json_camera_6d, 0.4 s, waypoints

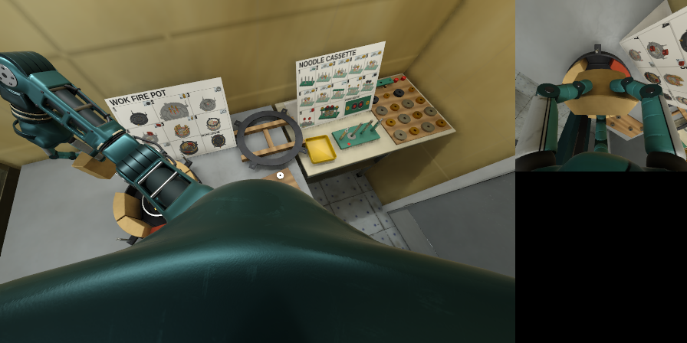R -492 -55 538, 0 41 91, 84 -50 23, 40, tips 0 -24 150, 21 12 150, -32 19 152. Base. Camera 752, 0 -41 -91
{"arm": {"position": [-0.492, -0.055, 0.538], "rotation": [-0.550, -0.760, 0.346, 0.835, -0.500, 0.228], "gripper": 0.040, "thumb": [0.000, -0.024, 0.150], "index": [0.021, 0.012, 0.150], "middle": [-0.032, 0.019, 0.152]}, "base": [0.000, 0.000, 0.000]}

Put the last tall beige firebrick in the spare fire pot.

{"arm": {"position": [-0.497, -0.014, 0.600], "rotation": [-0.556, -0.744, 0.370, 0.830, -0.513, 0.218], "gripper": 0.025, "thumb": [-0.002, -0.011, 0.145], "index": [-0.004, 0.015, 0.140], "middle": [0.008, -0.006, 0.124]}, "base": [0.000, 0.000, 0.000]}
